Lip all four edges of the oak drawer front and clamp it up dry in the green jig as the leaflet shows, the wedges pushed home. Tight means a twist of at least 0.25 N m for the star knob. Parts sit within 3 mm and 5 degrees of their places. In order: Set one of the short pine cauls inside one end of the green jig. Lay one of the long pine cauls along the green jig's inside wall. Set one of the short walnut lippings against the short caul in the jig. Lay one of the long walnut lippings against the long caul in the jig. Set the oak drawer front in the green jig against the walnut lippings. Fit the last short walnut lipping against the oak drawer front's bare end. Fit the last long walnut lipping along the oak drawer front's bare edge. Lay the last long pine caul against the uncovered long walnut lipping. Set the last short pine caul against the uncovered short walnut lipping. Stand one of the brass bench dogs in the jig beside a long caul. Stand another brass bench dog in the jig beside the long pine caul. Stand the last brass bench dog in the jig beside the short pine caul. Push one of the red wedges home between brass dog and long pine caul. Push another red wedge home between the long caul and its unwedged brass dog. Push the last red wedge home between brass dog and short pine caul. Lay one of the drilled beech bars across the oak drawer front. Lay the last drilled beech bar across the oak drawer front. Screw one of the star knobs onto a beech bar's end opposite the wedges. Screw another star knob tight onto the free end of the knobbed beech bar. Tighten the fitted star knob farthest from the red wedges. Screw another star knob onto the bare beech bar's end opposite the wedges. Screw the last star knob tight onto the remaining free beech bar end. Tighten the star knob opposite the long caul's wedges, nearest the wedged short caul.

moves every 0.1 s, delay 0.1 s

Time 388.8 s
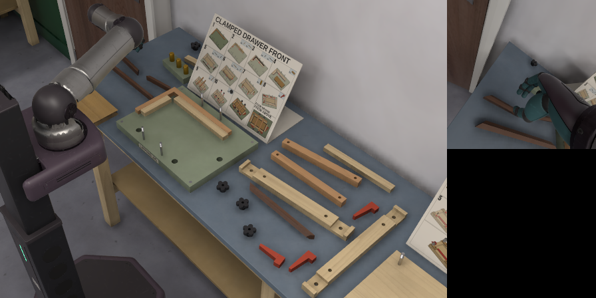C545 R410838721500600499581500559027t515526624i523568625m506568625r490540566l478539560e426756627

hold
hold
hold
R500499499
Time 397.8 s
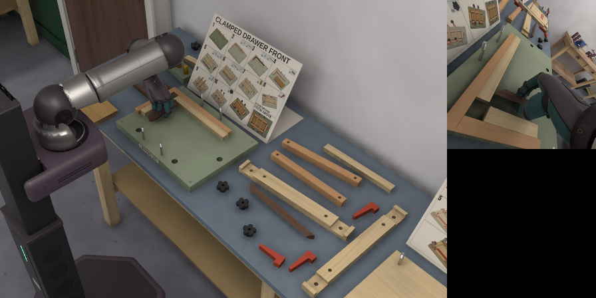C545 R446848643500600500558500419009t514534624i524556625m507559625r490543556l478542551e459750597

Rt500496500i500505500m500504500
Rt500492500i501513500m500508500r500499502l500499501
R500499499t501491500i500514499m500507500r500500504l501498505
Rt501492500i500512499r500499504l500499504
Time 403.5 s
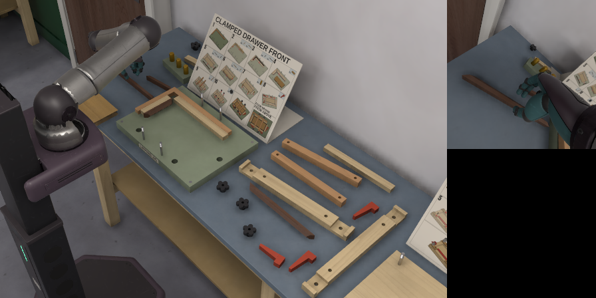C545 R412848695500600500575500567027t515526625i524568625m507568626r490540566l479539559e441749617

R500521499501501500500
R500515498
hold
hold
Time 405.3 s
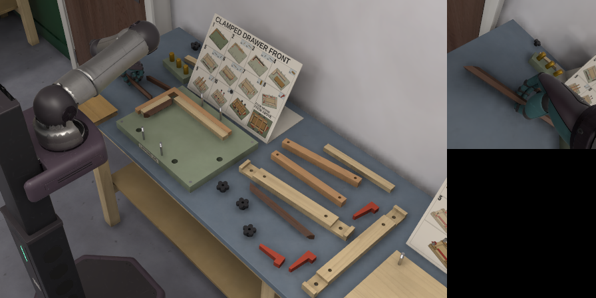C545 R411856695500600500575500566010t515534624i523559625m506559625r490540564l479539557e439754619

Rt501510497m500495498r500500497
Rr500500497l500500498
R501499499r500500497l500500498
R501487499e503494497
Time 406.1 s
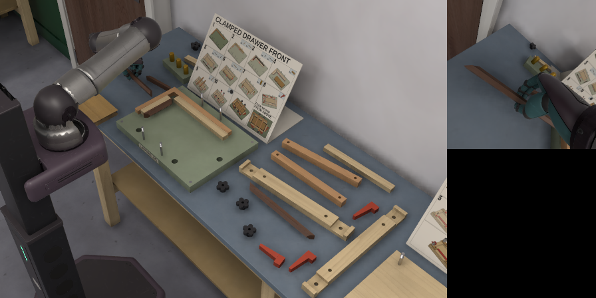C545 R412846695500600500577500564010t515534624i523559625m506559625r490541557l479540552e441750617

R518456477500527500500
R523470471500534500500e504484492
R525482469500537500500r500502499l500501500e505495494
R526492468499539500500
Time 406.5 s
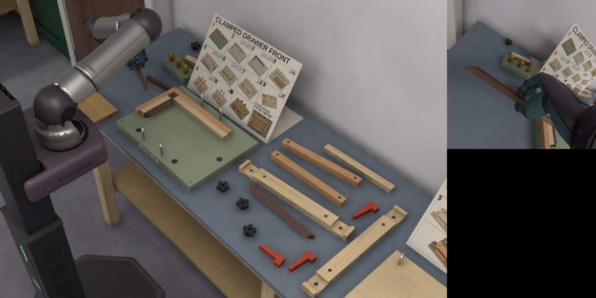C545 R418833687500600501593500537010t515534624i524559625m506559625r490542556l478541551e442740613

R527497468499540500500
R526498467499540500500
R527499467500540500500e509507494
R527498467500540500500e511508492
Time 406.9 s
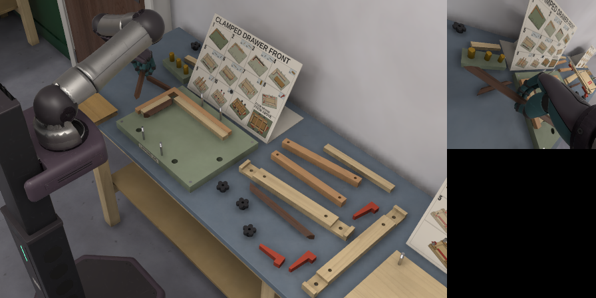C545 R427831677500600500600500491010t515534624i524559625m506559625r490543556l478542551e444740612

R527498467500539500500e513509490
R526498468499539500500e509501491
R526498467499539500500e503488493
R527498468499539500500e500481493
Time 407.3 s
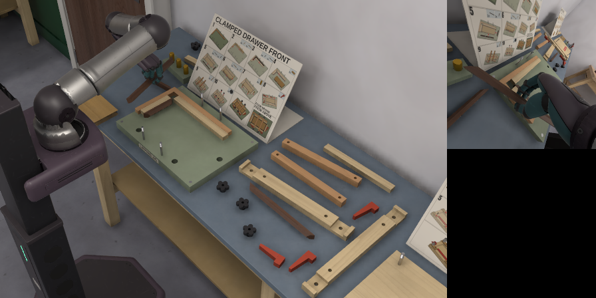C545 R437831666500600501584501446010t515534624i524559625m506559625r490543556l478542551e449742608

R527497468500539500500e498477493
R527497468500539500500t499509497e497476492
R526497468500539500500e495475493
R526497467499539500500e490472496
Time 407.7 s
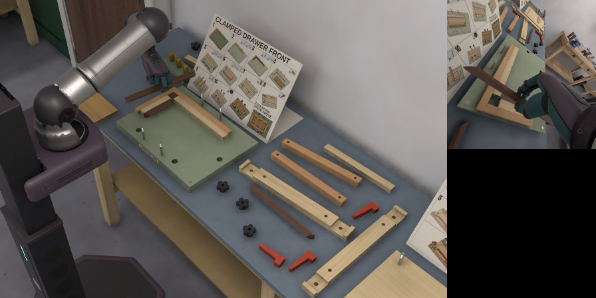C545 R446831655500600500551500414010t514534624i524559625m506559625r490543556l478542551e448734605

R526498467499540500500e481468502
R526497468500540500500e475468506
R526497469500540500500e474474508
R527497468501539500500e478482508
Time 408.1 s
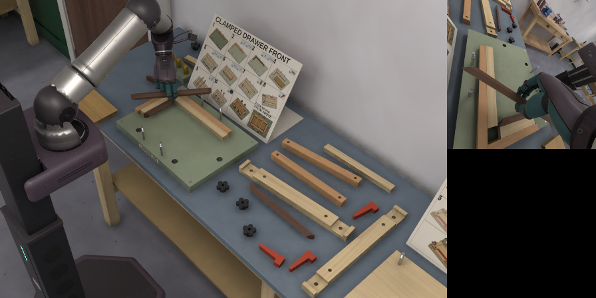C545 R455830644500600500505500400010t514534624i524559625m506559625r490543556l478542551e443723605

R527497468500539500500e483489508
R527497468500539500500e488495507
R527499468500539500500e491501508
R526508468501539500500e496511511
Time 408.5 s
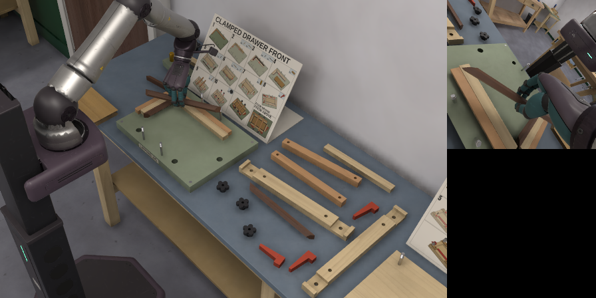C545 R464829633501600499459500409010t514534624i524559625m506559625r490543556l478542551e436718607

R524517470501536500500e500520513
R518526478500527500500e502527515
R511529486500516500500e502528515
R504522494
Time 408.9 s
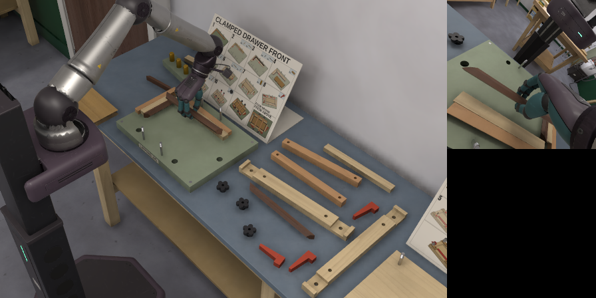C545 R472836624500600499427500431010t514534624i524559625m506559625r490543556l478542551e435723611

R501511497
hold
hold
hold
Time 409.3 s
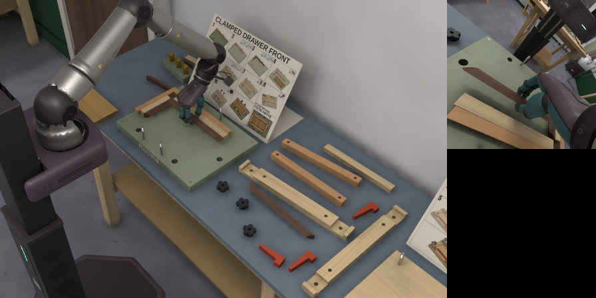C545 R473840624500600500425500434010t514534624i524559625m506559625r490543556l478542551e436728614

R500508498500501500500e499509505
R500517498e498517509
R500523498501501500500e501521509
R499521499e503518506
R500513498e502512504
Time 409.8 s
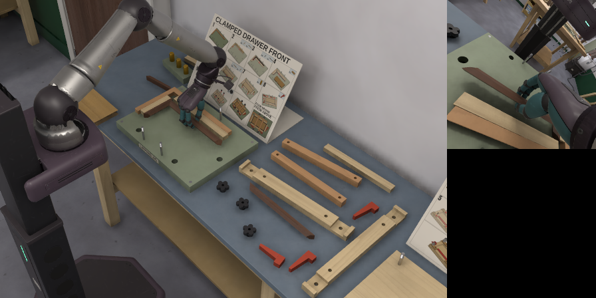C545 R473845624500600500424500435010t514534624i524559625m506559625r490543556l478542551e435732616

Re502507502
hold
hold
Rt501509498m500494498
hold
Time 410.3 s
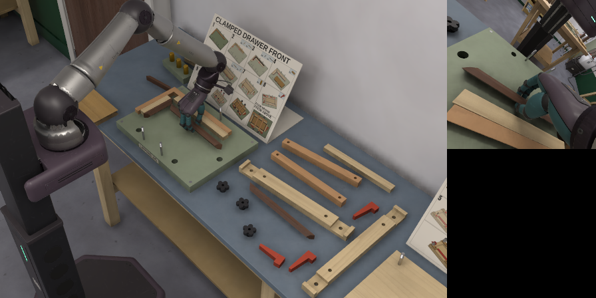C545 R473848623500600500424500435010t514534624i524559625m506559625r490543556l478542551e436735617

hold
R499500498
hold
hold
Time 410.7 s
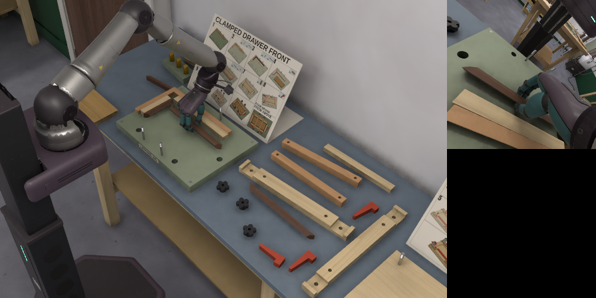C545 R473848623500600500424501435010t514534625i524559625m506558625r490543556l478542551e436735617

hold
Rt501507498i499497499m500496498
Rt500502499i500499499m500499499
Rt500499500i500501500m500501500
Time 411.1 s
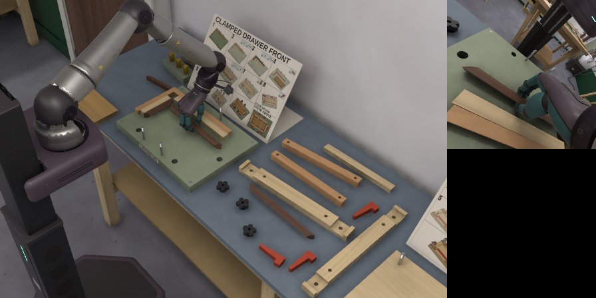C545 R473848623501600500424501435010t514534625i524559625m507558625r490543556l478542551e435734617

Rt500497500i500504500m500503500
Rt500495500i500505500m500505500
Rt500490500i500508500m500509500r500498503l501498502
Rt501490500i500505501m500506500r500499503l500499503
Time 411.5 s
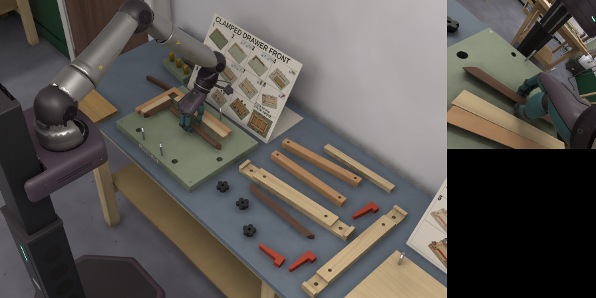C545 R473848623500600500424501435015t514532624i524562625m507562625r490543556l478542551e435734617

Rt501492500r500498506l501498506
Rr500499504
R500500499t500501500i500501500l500500503
Rt500503500r500500502l500500502
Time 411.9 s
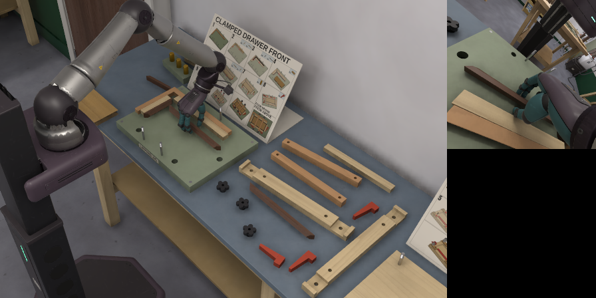C545 R473848623500600500424501435031t515522624i524567626m507568625r490541562l479539557e436735617

Rr500500502
R499499499501500499500t500502500r500500502
R498498498506500493500r500500502l501500501e486486504
R496495496512500487500
R495494495516500481500e471459499
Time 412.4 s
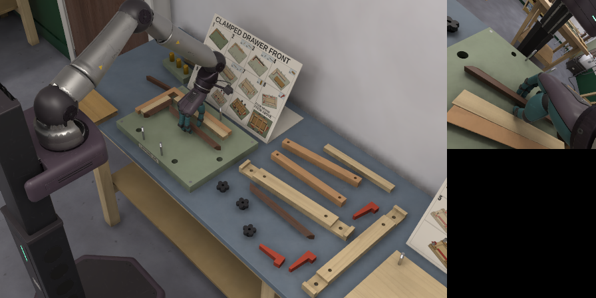C545 R473848623502600502424503435028t515525624i524568625m507568625r490541565l479539559e434733617

R495493495518500479500e474457493
R495493495518500479500r500499501
R496494496518500480500
R501495499512500486500
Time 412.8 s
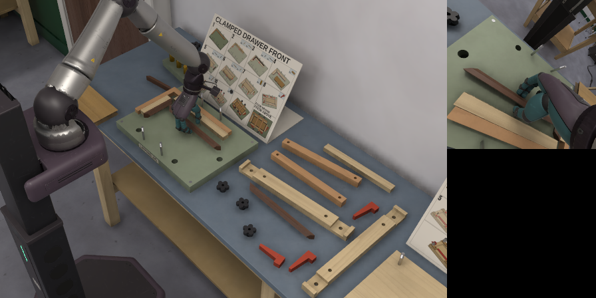C545 R472846623525594522429533438028t515525624i524568625m507568625r490541566l479539559e425719615

R507497504506500492500
R512498509
R513500512
R513500511
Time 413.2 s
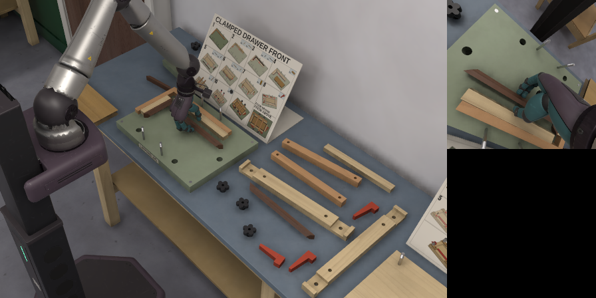C545 R474845625537587532434548443028t515525624i524568625m507568625r490540566l479539559e423714613

R512499510
R508499506
hold
R499498498
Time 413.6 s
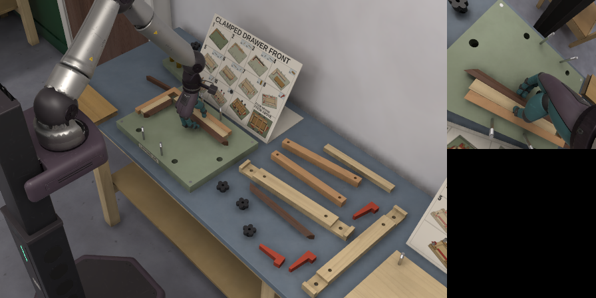C545 R478845628537588531434548443028t515525624i524568625m507568625r490540566l479539559e424716614

R496498496i500499500
R496498496
hold
R499499498
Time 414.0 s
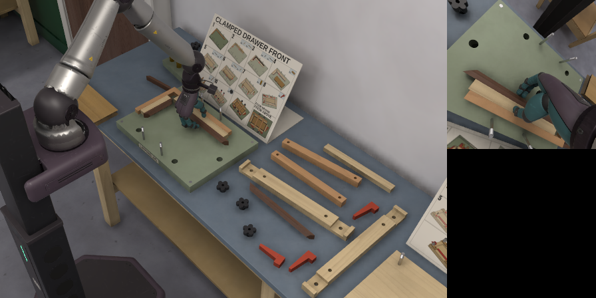C545 R477845628537587531434548443028t515525624i524568625m507568625r490540566l479539559e424716614

hold
hold
R505500486
R512501474
R522501463
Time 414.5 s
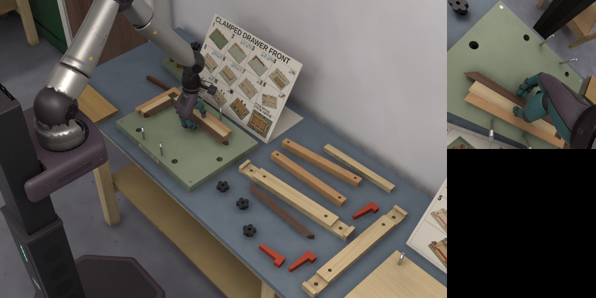C545 R478845626537588531434548443028t515525624i524568625m507568625r490540566l479539559e424715614

R530501460
R535500458
R536500457
R537500457
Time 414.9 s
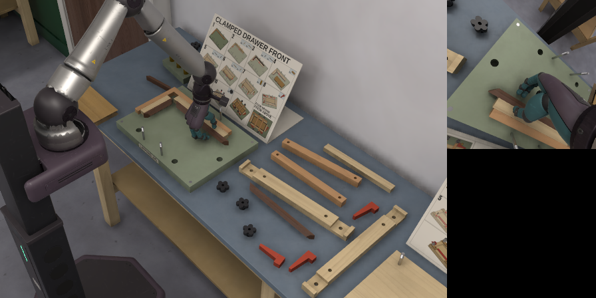C545 R488845612537588531434548443028t515525624i524568625m507568625r490540566l479539559e432716609

R536500459
R536500469
R534500482
R530501498
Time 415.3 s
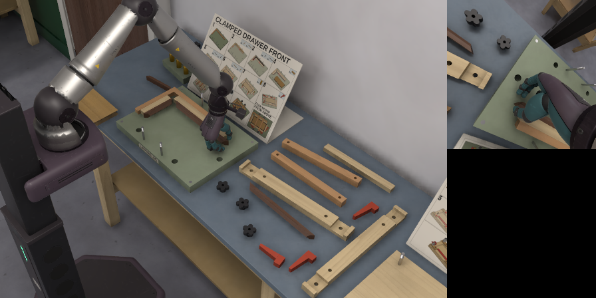C545 R501845600537588532434548443028t515525624i524568625m507568625r490540566l479539559e441718602

R524501507
R514501508
R506499505
R498499504
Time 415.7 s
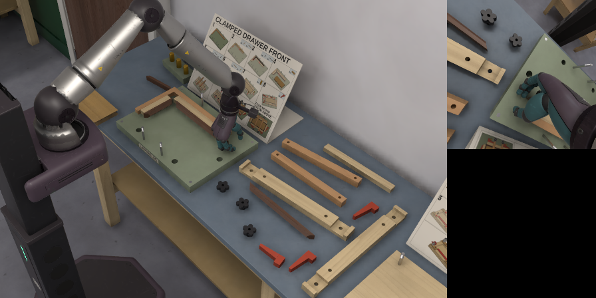C545 R509846601537588531434548443028t515525624i524568625m507568625r490540566l479539559e445723602

R495499505
R493499507
R492500507
R492499507
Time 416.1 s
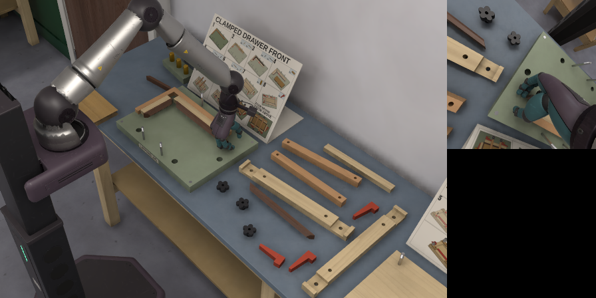C545 R507846603537588531434548443028t515525624i524568625m507568625r490540566l479539559e445723602

R491500507
R492499507
R492500507
hold
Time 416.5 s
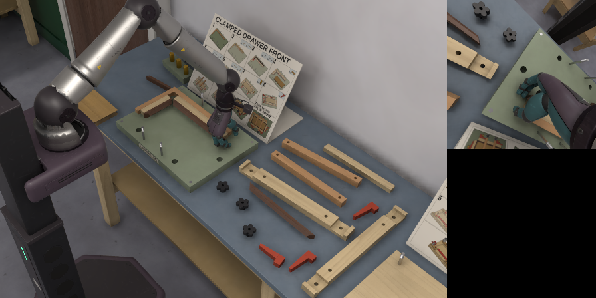C545 R505846606537588531434548443028t515525624i524568625m507568625r490540566l479539559e443722604

hold
R500499498
R502499497
hold
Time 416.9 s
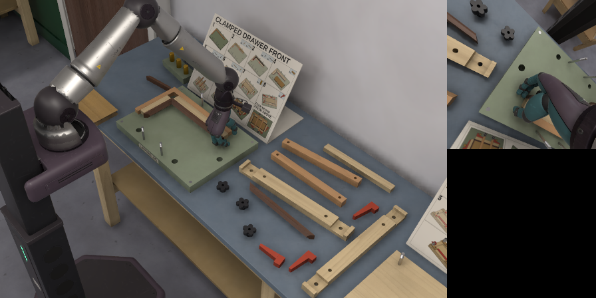C545 R504846607537588531434548443028t515525624i524568625m507568625r490540566l479539559e442722605

hold
hold
hold
R500487496t500488500i500512500m500512500
R498475495500499500500t500477500i500524500m500523500
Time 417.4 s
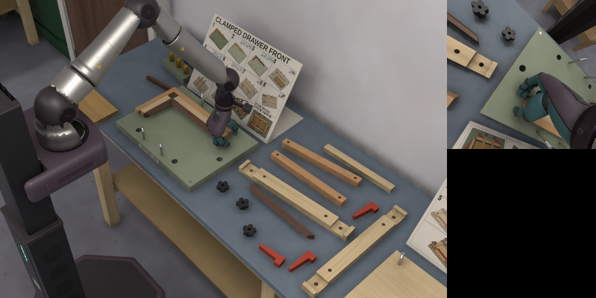C545 R504846607537588531434548443028t515525624i524568626m507568625r490540566l479539559e442722604

R488467500500491501500
R474468507498482502500
R461479515497473503500
R452490520496467503500
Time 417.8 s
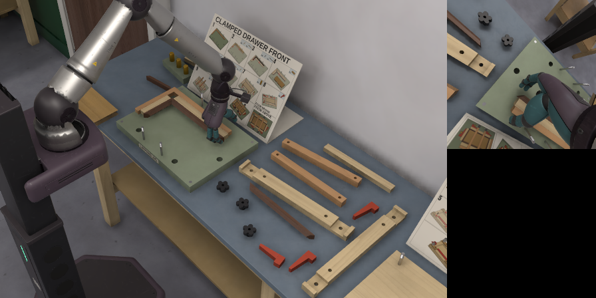C545 R499835608531588535441547434073t515503624i524591626m507591625r490540566l479539559e437714603

R447500522495463503500
R445502523494462503500e469487511
R445503523494462502500
R445502524494462501500
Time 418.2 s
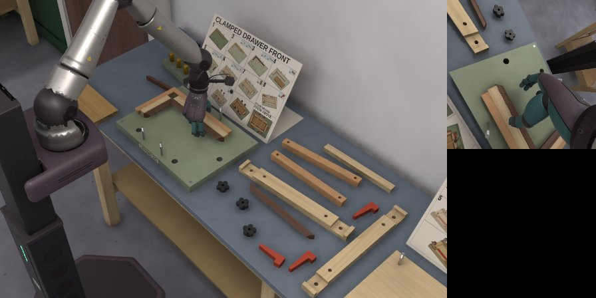C545 R480835616512591539474541413074t515502624i524591625m507591625r490540566l479539559e426708606

R446502524494462500500
R445503524494462500500
R445503524494462499500
R445503524494462499500
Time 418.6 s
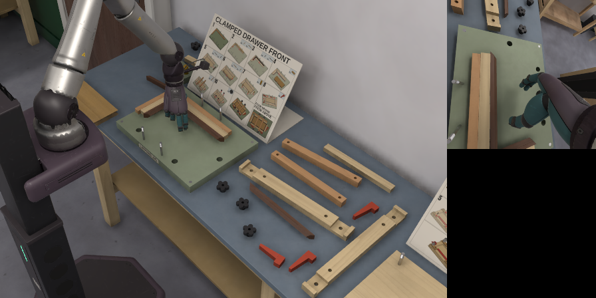C545 R461836624495594534516534407074t515502624i524591625m507591625r490540566l479539559e414705611

R445502524494462498500
R445503524495462497500
R444503525496462496500
R444503525496462496500
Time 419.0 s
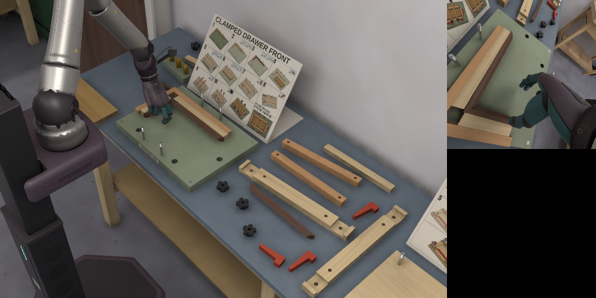C545 R441837633484596522557527422074t515502624i524591625m507591625r490540566l479539559e397704614

R443502524496462496500
R443502524496462495500e451502499
R443503524497462495500e450503497
R443503524498462495500e449505494
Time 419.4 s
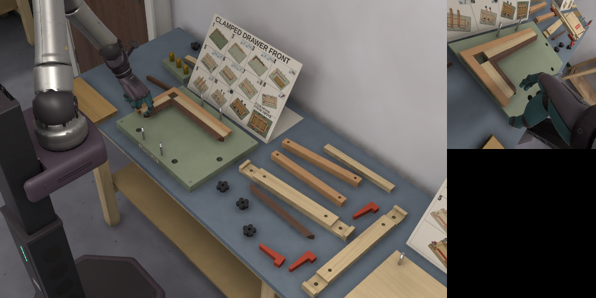C545 R421838641482598509587520455074t515502624i524591625m507591625r490540566l479539559e379704615

R443503524499462495500e447507492
R442502524500462494500e448508488
R442503524501462494500
R442503523501462494500
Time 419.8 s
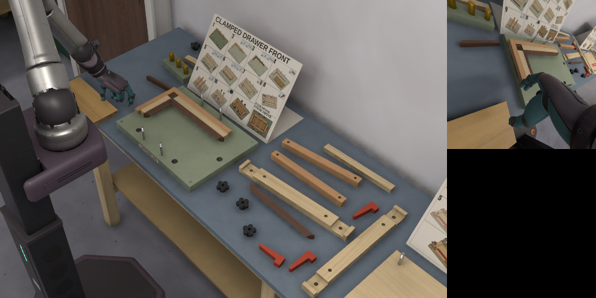C545 R402839650487599500599513499074t515502624i524591625m507591625r490540566l479539559e362706613

R443503523501462494500
R442503523502462494500
R443504522503462495500
R445506521504463496500
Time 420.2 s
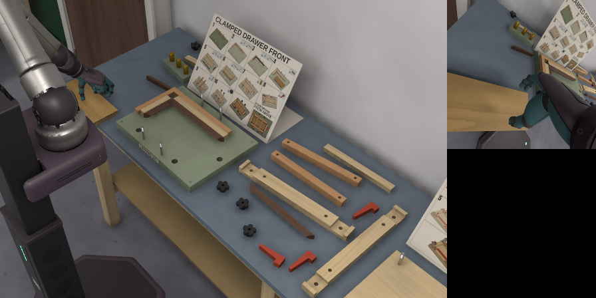C545 R382841658495600497590506543074t515502624i524591625m507591625r490540566l479539559e345710607

R456512517503471497500
R469518511502480498500
R485515506502489499500
R494508502
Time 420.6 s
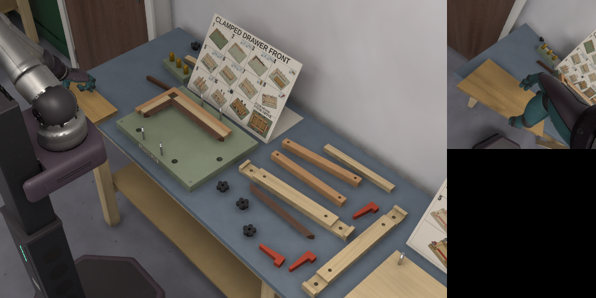C545 R367845664500600499571501570074t515502624i524591625m507591625r490540566l479539559e330718600

hold
R500499499500500500500
R501499499
hold
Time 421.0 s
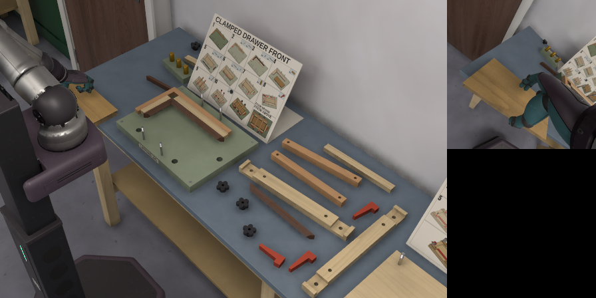C545 R366847664500600500569500572074t515502624i524591625m507591625r490540566l479539559e326721599

R501500499i498500500m498505500
Ri498505499
Rm498505500
Ri501505499m499505500
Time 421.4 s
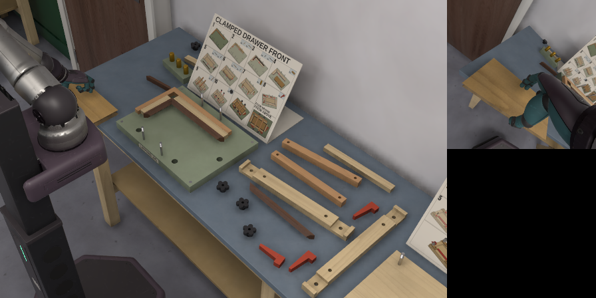C545 R367847664500600500569500572078t515502624i522594625m505595625r490540566l479539559e327721599

Ri501505499m500505500
Ri501505499m500505499
Ri500505499m500505499
Ri500505499m500505499
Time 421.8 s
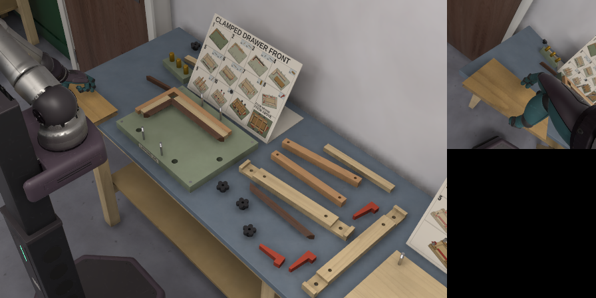C545 R367847664500600500569500572084t515502624i523600624m504601625r490540566l479539559e327721599

Ri500505499m500505499
Ri501505498m500505499
Ri501505498m500505499
Ri501505498m500505499
